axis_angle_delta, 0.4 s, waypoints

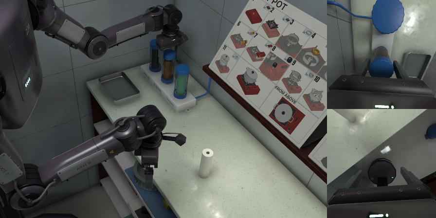R 443 -30 175, 0 0 -100, 0 -100 0, 110. L 514 581 165, 0 0 -100, -85 -52 0, 68. Base. Camera 437 -746 1082, 4 74 -67, 100 -1 5

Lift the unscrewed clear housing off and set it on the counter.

right position: 0.0 0.0 0.0; rotation: 0.59 -0.81 -0.01 0.1
left position: 0.0 0.1 0.0; rotation: 0.00 0.00 -1.00 36.6; gripper: 2.8
